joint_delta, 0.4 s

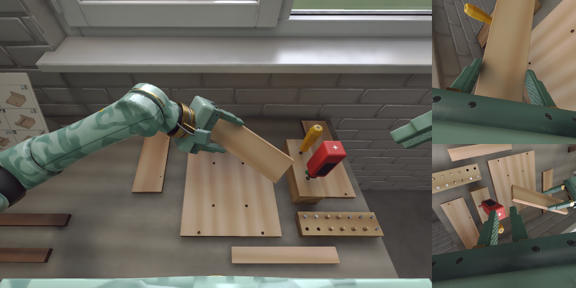R joints -11 89 35 128 154 -102 71, 330 -299 340, 0 50 -87, -2 87 50, 20. L joints 56 32 -63 118 78 -65 -57, 436 -31 207, 22 -75 -63, -43 50 -75, 72. Torso joints 324. Base. Head 0 55. Camera 143 0 589, 57 0 -82, 0 -100 0

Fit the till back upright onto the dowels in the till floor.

R558540382480482559442500 L508505470469508541473490 T542 B500500500 E500500
